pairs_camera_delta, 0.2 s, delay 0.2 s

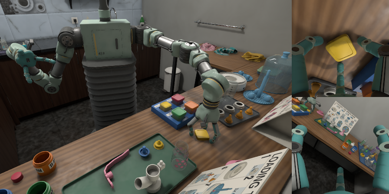R -524 -151 777, 76 40 -51, -64 34 -69, 142, tips 0 -82 147, 71 41 147, -71 41 147. L 251 160 723, -1 85 52, -100 0 -2, 81, tips 0 48 147, 43 -24 147, -42 -24 146. Base. Camera 528, 1 -85 -52

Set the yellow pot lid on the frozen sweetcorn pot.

R: position x=+0 y=+0 z=+0 rotation rx=-0.1 ry=+0.0 rz=+0.0 | L: position x=+0 y=+0 z=+0 rotation rx=+0.1 ry=+0.0 rz=+0.0 grip=-35 thumb thumb_x=+0 thumb_y=-16 thumb_z=-2 index index_x=-16 index_y=+8 index_z=-2 middle middle_x=+16 middle_y=+9 middle_z=-2 | base forward=+0 left=+0 turn_left=+0.0
